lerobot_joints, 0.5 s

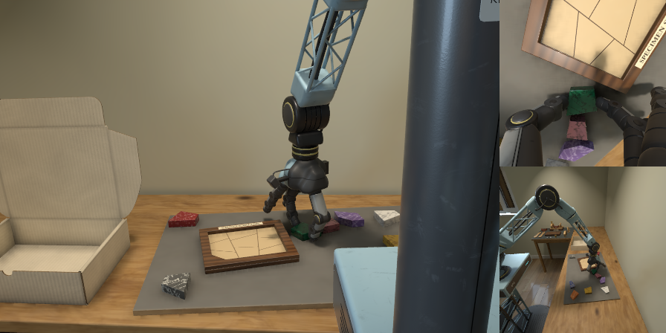R joints -17 48 3 100 -3 30 -11, 712 225 39, 3 2 -100, 85 53 4, 44, tips 0 -36 176, 30 117 163, 0 32 177, -30 117 163. Torso joints 565. Base. Camera -297 301 544, 94 4 -33, 3 -100 -5
{"j1.pos": -17.1, "j2.pos": 48.3, "j3.pos": 2.5, "j4.pos": 100.1, "j5.pos": -3.1, "j6.pos": 29.6, "j7.pos": -10.8, "grip.pos": 29, "thumb_x.pos": 0.0, "thumb_y.pos": -35.7, "thumb_z.pos": 175.7, "index_x.pos": 30.3, "index_y.pos": 117.3, "index_z.pos": 163.1, "middle_x.pos": 0.0, "middle_y.pos": 32.0, "middle_z.pos": 177.3, "ring_x.pos": -30.3, "ring_y.pos": 117.5, "ring_z.pos": 163.0, "t1.pos": 565.3, "forward.pos": 0.0, "left.pos": 0.0, "turn_left.pos": 0.0}

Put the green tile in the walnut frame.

{"j1.pos": -18.7, "j2.pos": 45.3, "j3.pos": 1.6, "j4.pos": 100.2, "j5.pos": -1.9, "j6.pos": 32.5, "j7.pos": -7.4, "grip.pos": 20, "thumb_x.pos": 0.0, "thumb_y.pos": -19.5, "thumb_z.pos": 171.6, "index_x.pos": 30.3, "index_y.pos": 101.8, "index_z.pos": 173.6, "middle_x.pos": 0.0, "middle_y.pos": 8.1, "middle_z.pos": 170.4, "ring_x.pos": -30.3, "ring_y.pos": 101.9, "ring_z.pos": 173.4, "t1.pos": 565.4, "forward.pos": 0.2, "left.pos": 0.0, "turn_left.pos": 0.0}
